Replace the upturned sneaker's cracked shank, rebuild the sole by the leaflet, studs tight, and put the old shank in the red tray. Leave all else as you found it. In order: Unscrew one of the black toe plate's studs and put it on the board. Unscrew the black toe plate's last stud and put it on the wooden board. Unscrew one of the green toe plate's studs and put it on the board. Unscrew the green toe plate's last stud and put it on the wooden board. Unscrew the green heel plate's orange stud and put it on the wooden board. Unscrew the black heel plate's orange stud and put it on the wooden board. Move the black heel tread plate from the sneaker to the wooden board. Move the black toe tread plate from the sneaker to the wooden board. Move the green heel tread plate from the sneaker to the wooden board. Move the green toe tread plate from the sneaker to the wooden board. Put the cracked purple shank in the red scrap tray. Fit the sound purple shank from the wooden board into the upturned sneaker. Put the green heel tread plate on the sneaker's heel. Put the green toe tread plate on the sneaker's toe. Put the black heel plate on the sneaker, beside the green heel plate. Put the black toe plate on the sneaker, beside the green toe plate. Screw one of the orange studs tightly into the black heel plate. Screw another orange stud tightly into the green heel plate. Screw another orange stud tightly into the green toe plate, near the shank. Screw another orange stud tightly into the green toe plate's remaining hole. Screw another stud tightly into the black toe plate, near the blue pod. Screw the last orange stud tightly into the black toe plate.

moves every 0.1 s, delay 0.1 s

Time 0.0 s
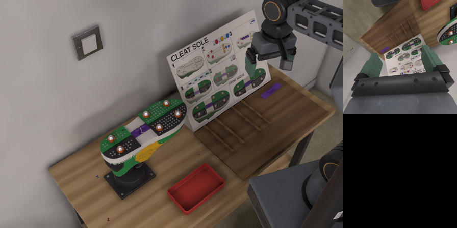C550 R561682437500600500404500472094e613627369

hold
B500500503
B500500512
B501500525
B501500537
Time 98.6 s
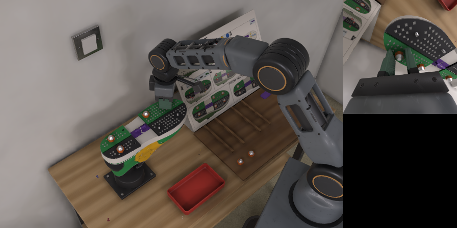C550 R492728446500600500477500403027e557646400

R500500500500556500500
R500500500500557500500
R500500500500557500500
R500500500500557500500
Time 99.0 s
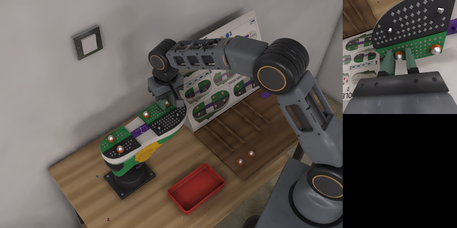C550 R492728446500600500411500455027e557646400

R500500500499557501500
R500500500499557501500
R500499500500556500500
R500500500500556500500
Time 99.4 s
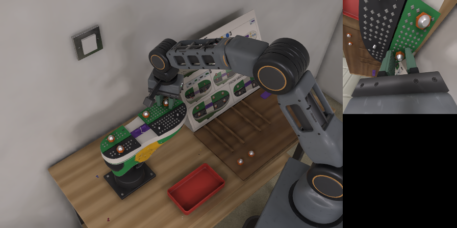C550 R492728446500600500408500539027e557646400

R500500500500556500500
R501500500500557500500
R500500500500557500500
R500500500500553500473
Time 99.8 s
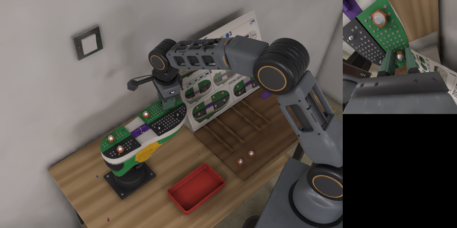C550 R492728446500600501471500596027e557645400

R500500500500532500500
R500500500500511500500
hold
hold
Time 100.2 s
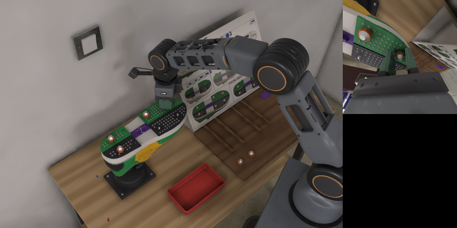C550 R492728446500600501511499599027e557646400

hold
hold
hold
hold
hold
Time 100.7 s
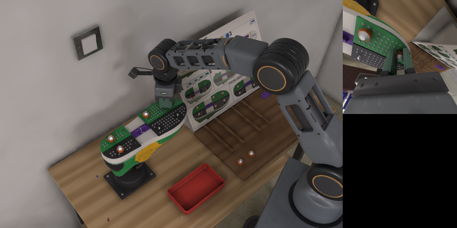C550 R492728446500600501511499599018e557646400

R500500500500496500500
R500500500500476500500
R500500500500454500500
R500499500500445500500
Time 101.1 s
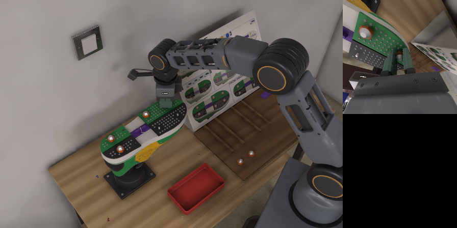C550 R492728446500600500494500600018e557646400

R500499500500443500500
R500499500500443500500
R500499500500444500500
R500499500500444500500
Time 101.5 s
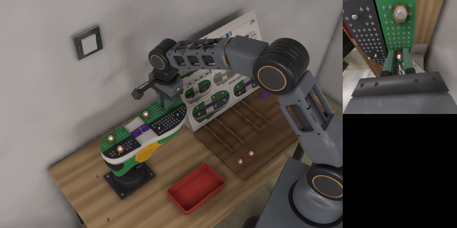C550 R492728446500600500420500561018e557646400

R500499500500444500500
R500499500501443500500
R500499500501443500500
R500499500500444500500
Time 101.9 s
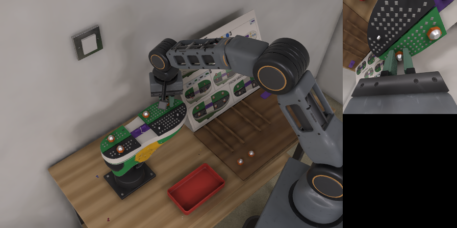C550 R492728446500600500402500478018e557646400

R500498500500443500500
R500498500501443500500
R500498500501444500500
R500498500500443500500
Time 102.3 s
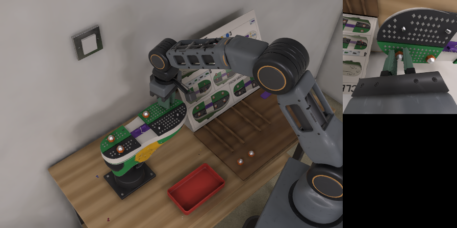C550 R492728446500600500454500411018e557646401

R500498500500443500500
R500498500501443500500
R500498499501443500500
R500498499500444500500
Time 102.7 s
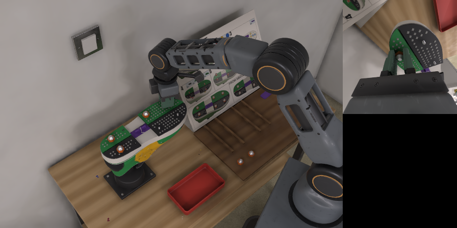C550 R493728446500600500539499408018e557646401

R500497499500444500500
R500497499500443500500
R500497499500443500500
R500497499500444500500
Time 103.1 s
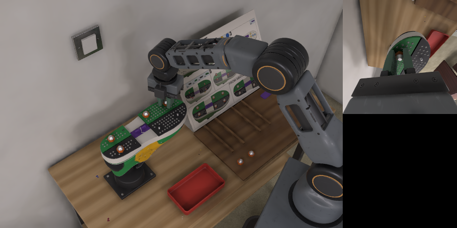C550 R492728446501600500595499470018e557646401

R500499500500448500500
R500501501500468500500
R500501500500489500500
R501500500500498500500
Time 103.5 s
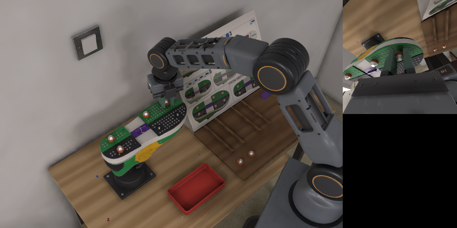C550 R492727446501600500592499539018e557646400

R500500500
R500498500500501500500
R502488500500505500500
R508478499500509500500
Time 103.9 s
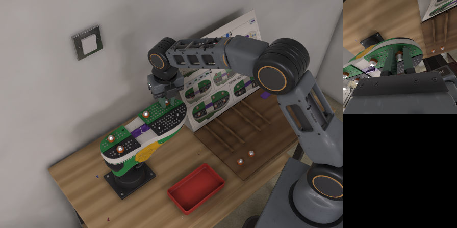C550 R492727446501600500591499541018e557645400

R527480498500514500500
R547489497500519500500
R560499497500523500500
R563509496499525500500
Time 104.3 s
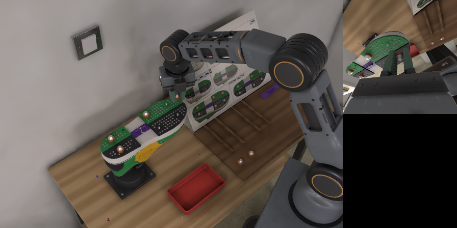C550 R504719445500600500598500521018e566638396

R562521496499524499500
R559530497500522499500
R554538497500521499500
R551543497500520499500
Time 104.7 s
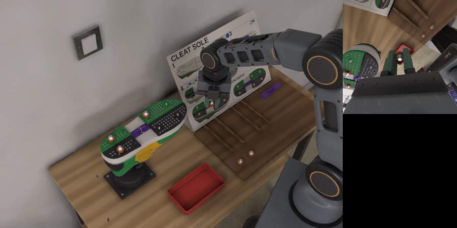C550 R531727443500600500599500485018e580632391

R549545498500519500500
R547547498500519500500
R547548497501520499500
R546548497501520499500
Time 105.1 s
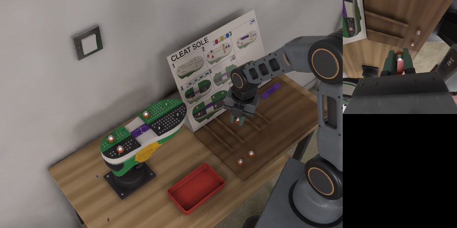C550 R553747441499600499590500456018e583632395

R544547498500520500500
R540546498500519500500
R526541499500516499500
R511534500501512499500
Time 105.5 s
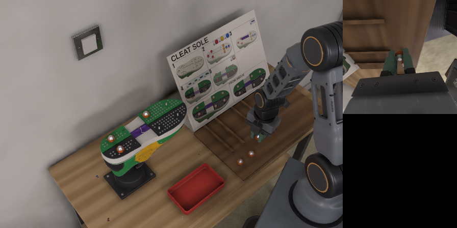C550 R572768440499600499572500431018e584639410

R503523500501507499500
R501511500
R500504500
R500502500
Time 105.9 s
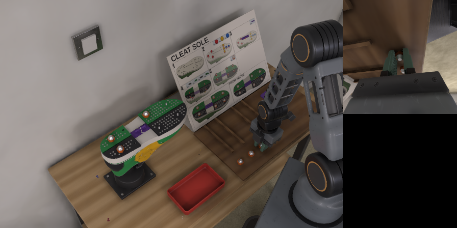C550 R575778440500600500563500423018e582646420

hold
hold
R500500500
hold
hold
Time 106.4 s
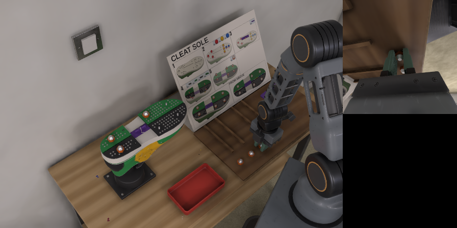C550 R575778440500600500563500423018e582646419

hold
R500500500500500500512
hold
hold
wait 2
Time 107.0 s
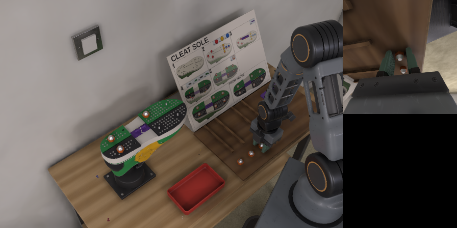C550 R575778440500600500563500423030e582646419

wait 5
R500501500
hold
hold
hold
R499489500500509501500
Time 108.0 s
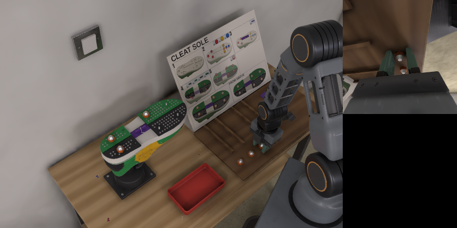C550 R575779440500600500563500423030e582646420

R497476499500519501500
R489465496500529500500
R479458493499537500500
R470454490499543500500
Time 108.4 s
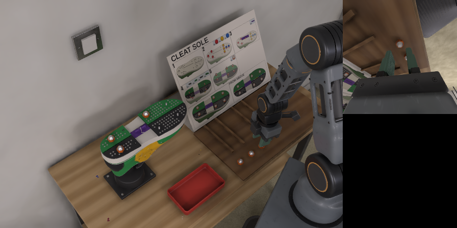C550 R572767439500600500533500406030e583639411

R463451488499547500500
R461450487500548500500
R460450487500548501500
R457452489499549501500
